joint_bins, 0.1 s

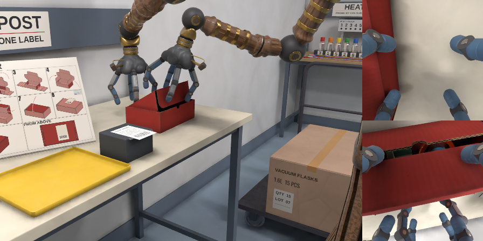R joints 35 31 -74 104 25 -92 8, 669 -18 976, 29 16 -94, 73 60 33, 145, tips 0 -82 179, 82 -1 179, 0 83 179, -82 0 179. L joints -2 68 -89 32 78 -75 -98, 827 -6 924, -5 0 -100, 68 73 -3, 110, tips 0 65 179, 64 0 179, 1 -65 178, -64 0 179. Torso joints 532. Base. Camera -103 1083 1264, 52 -80 -29, -84 -54 0

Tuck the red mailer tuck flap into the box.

121 134 128 121 132 124 128 189 128 128 128 128 128 128 128 128 128 128 128 128 128 128 128 128 128 128 128 145 128 128 128 128 128 128 129 128 128 128 128 128 128 128 128 128
